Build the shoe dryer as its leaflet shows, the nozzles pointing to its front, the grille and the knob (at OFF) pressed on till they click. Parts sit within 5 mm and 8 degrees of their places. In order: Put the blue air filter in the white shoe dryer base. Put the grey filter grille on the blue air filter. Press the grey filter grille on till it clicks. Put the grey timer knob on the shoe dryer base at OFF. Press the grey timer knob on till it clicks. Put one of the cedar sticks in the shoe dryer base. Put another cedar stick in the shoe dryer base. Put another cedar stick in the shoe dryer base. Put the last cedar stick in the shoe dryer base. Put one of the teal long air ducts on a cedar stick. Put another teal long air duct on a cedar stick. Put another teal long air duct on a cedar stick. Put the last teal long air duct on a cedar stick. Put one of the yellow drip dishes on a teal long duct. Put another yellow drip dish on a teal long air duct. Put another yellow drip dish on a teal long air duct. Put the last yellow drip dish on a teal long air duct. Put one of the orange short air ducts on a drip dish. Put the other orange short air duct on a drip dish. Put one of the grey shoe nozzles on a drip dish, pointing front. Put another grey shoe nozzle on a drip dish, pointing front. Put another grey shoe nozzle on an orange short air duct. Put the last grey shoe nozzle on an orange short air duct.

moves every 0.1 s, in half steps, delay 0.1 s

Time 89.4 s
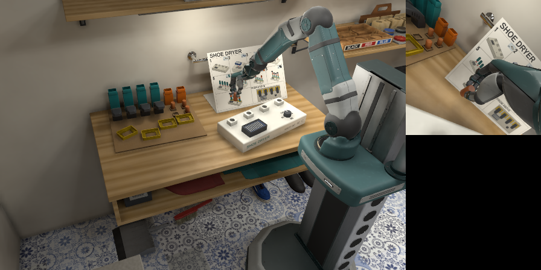C538 R547703596496600499457499590014t515531624i524559625m506561626e594588517

R611496509500520498500
R611496509500520498500
R611494509502520498500
R611494509501520496500
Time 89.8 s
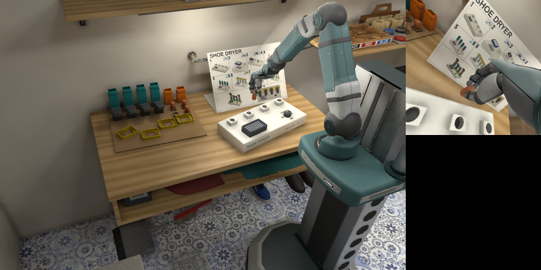C538 R567702597497600499469500595014t515531624i524559625m506561626e601586515

R611496509499520496500
R607496510499518496500
R597500508501516496500
R568512506502512498500
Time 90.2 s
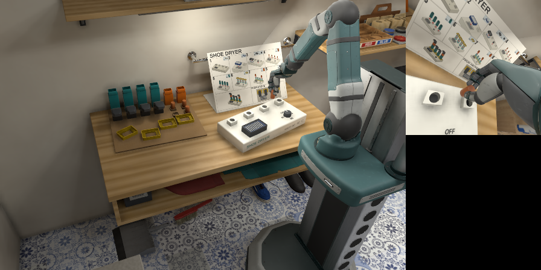C538 R592701599499600500484500599014t515531624i524559625m506561626e611583513

R539522503
R517518503500502498500
hold
hold
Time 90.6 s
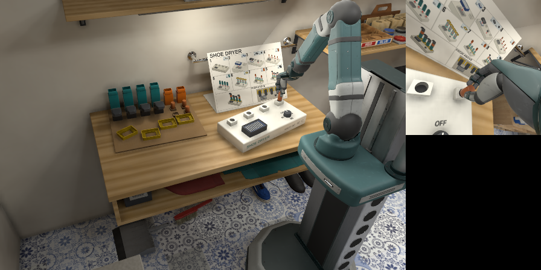C538 R597704600500600500487500599014t515531624i524559625m506561626e612584516

hold
R500500500502500500500
R498502500504500499500t499514495
hold
hold
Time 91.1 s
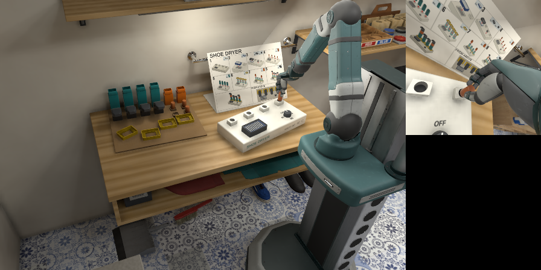C538 R597705600500600502487498599014t514531624i524559625m506561626e612584516

R500500500500500500500
hold
hold
R498500500502498500500
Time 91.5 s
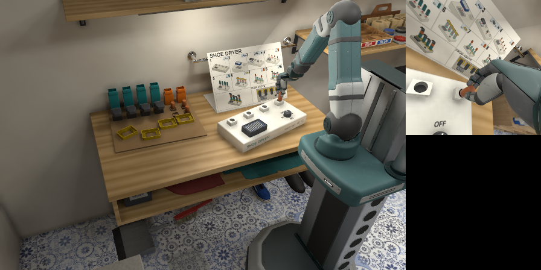C538 R597705600500600502487498599014t513531624i524559625m506561626e612584516

R498502500504498499500t502514496
R500504498
R500504498502500500500
R500506500
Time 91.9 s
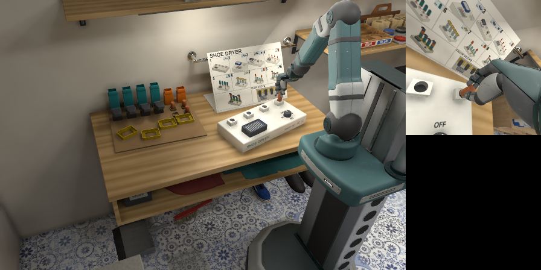C538 R596705600500600504486496599014t514531624i524559625m506561626e612584516

R500508500
R500506500
hold
hold
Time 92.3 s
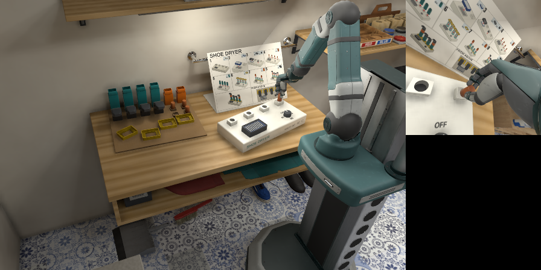C538 R596706600500600504486496599014t514531624i524559625m506561626e612585517

R500510500
R500518500
R500520500
R500518500
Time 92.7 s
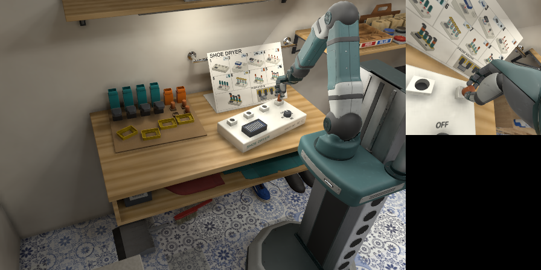C538 R596709600500600504486496599014t514531624i524559625m506561626e611586519

R500512500
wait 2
Rt501511497i499495498m500494497
Rt500504499i500498499m500498499
Rt500499500i500501500m500501500
Rt500497500i500503500m500503500
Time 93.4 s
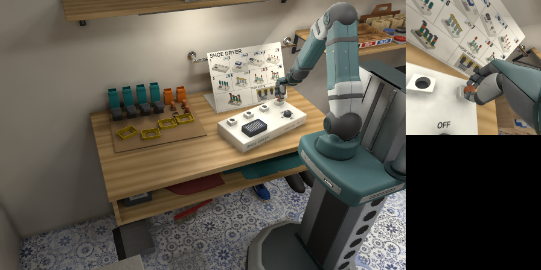C538 R596711600500600504486496599016t514530624i524560625m506562626e611587520

Rt500495500i500505500m500505500
Rt501493500i500510500m500508500
Rt501496500i500508500m500506500
Ri500504500m501503499
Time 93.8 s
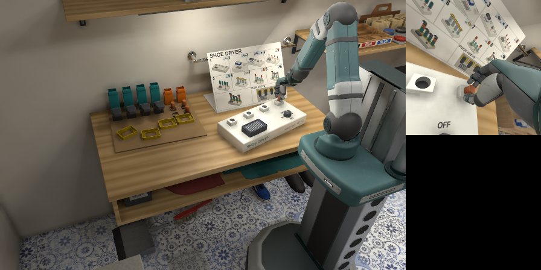C538 R596711600500600504486496599028t514525624i524567625m506568626e611587520

R500496500
R500480500m500499500
R495464497t500498500i500502500m500502500
R480460487500496500500
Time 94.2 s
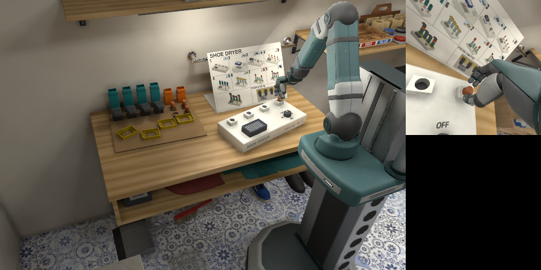C538 R596707600500600504486496599031t515524624i524569625m506570625e611585517

R459464477500490500500
R435486465500484500500
R416510458498478500500
R404520460498476498500
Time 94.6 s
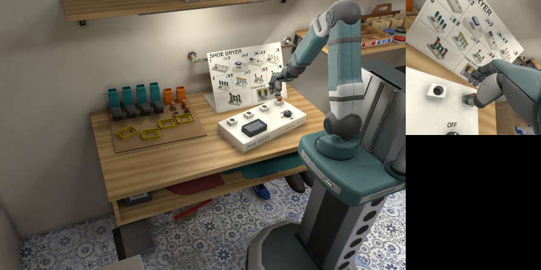C538 R584704593500600504475496597034t514522624i524571625m506572625e608582512

R398518465498476500500
R394516472498476500500
R391516480498476500500
R391516491498478500500
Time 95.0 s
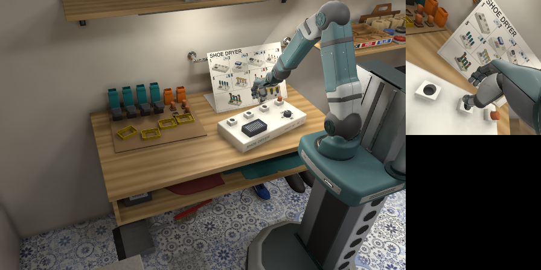C538 R565707587500600503460497592034t514522624i524571625m506572625e602584513

R390516497498480500500
R391516501500480500500
R390514507500482500500
R391514513500484500500
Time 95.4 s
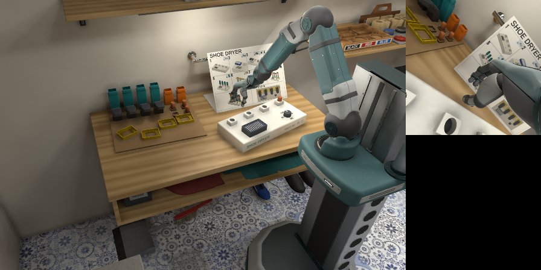C538 R540711588500600501445499583034t514522624i524571625m506572625e589591518

R393512517500486500500
R394512519500486500500
R394512521500488500500
R394512522500488502500
